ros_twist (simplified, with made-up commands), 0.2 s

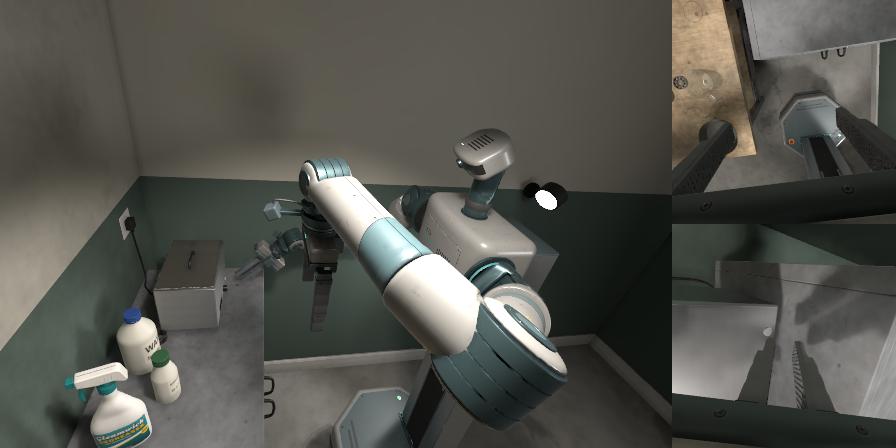R 677 -370 45, 76 1 -65, -65 0 -76, 22. L 499 179 438, 0 0 -100, 0 -100 0, 128. Camera 601 663 906, -22 -83 -50, -97 19 12

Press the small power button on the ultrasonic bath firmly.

right_twist: {linear: {x: 0.000, y: -0.002, z: 0.000}, angular: {x: 0.00, y: 0.00, z: 0.00}}
right_gripper: {position: 0.022}
left_twist: {linear: {x: 0.000, y: 0.000, z: 0.000}, angular: {x: 0.00, y: 0.00, z: 0.00}}
left_gripper: {position: 0.128}
